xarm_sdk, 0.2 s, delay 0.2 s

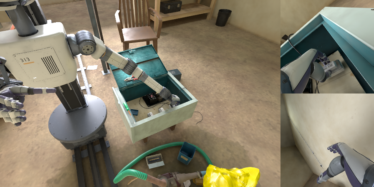R 497 50 923, 46 89 2, 80 -43 41, 96, tips 15 -12 123, 21 106 124, 4 106 125, -13 107 122, -28 104 102. L 249 758 246, 6 2 -100, 2 -100 -2, 17, tips 13 -29 123, 23 -61 125, 6 -61 124, -11 -43 56, -22 -42 51. Base. Camera 848 204 1200, -65 26 -71, 40 92 -2
right.set_servo_cartesian([496.9, 50.0, 923.4, 87.5, -65.7, 154.6])
right.set_gripper_position(850)
right.move_thumb(15.0, -12.0, 123.1)
right.move_index(21.1, 105.6, 124.2)
right.move_middle(4.0, 106.3, 125.3)
right.move_ring(-12.5, 106.7, 121.6)
right.move_little(-28.1, 104.4, 102.2)
left.set_servo_cartesian([248.6, 758.2, 246.1, -179.1, -3.6, 1.2])
left.set_gripper_position(151)
left.move_thumb(13.4, -28.7, 123.3)
left.move_index(22.9, -60.6, 124.8)
left.move_middle(6.0, -60.9, 123.9)
left.move_ring(-10.5, -42.9, 55.7)
left.move_little(-22.1, -41.5, 50.7)
base.move(0.0, 0.0, 0.0)

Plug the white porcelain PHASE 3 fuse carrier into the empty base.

right.set_servo_cartesian([498.1, 53.3, 923.0, 88.2, -65.7, 154.0])
left.set_servo_cartesian([247.4, 756.9, 247.3, -178.9, -3.5, 1.2])
left.set_gripper_position(22)
left.move_thumb(16.2, -44.0, 119.5)
left.move_index(22.2, -54.6, 123.0)
left.move_middle(5.8, -55.4, 121.9)
left.move_ring(-10.3, -42.7, 56.0)
left.move_little(-21.7, -41.5, 50.5)
